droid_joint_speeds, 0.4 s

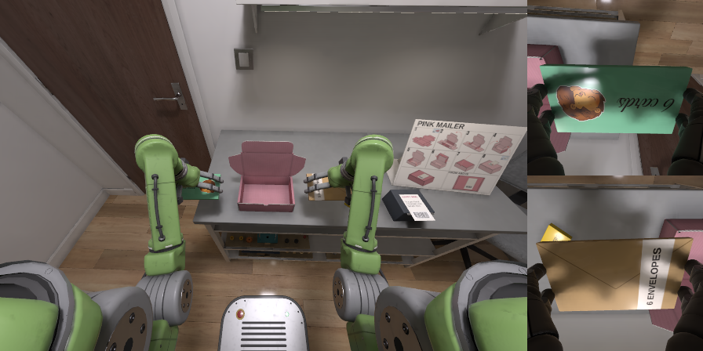R joints 8 -32 91 75 64 -149 -35, 484 -239 163, 34 0 -94, 0 100 0, 126, tips 18 -88 137, 18 89 137, -18 89 137, -18 -88 138. L joints 8 -36 96 70 59 -143 -40, 486 244 161, 34 0 -94, 0 100 0, 126, tips 18 88 137, 18 -87 138, -18 -87 138, -18 88 137. Torso joints 630. Base. Head 0 50. Camera 109 4 673, 64 0 -77, 0 -100 0

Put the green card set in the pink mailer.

[-0.02, -0.01, 0.01, 0.00, -0.01, 0.00, 0.02, 0.00, 0.000, 0.000, 0.000, 0.000, 0.000, 0.000, 0.000, 0.000, 0.000, 0.000, 0.000, 0.000, 0.02, 0.00, -0.01, 0.00, 0.01, 0.00, -0.02, 0.00, 0.000, 0.000, 0.000, 0.000, 0.000, 0.000, 0.000, 0.000, 0.000, 0.000, 0.000, 0.000, 0.000, -0.002, 0.004, -0.001, 0.00, 0.00]
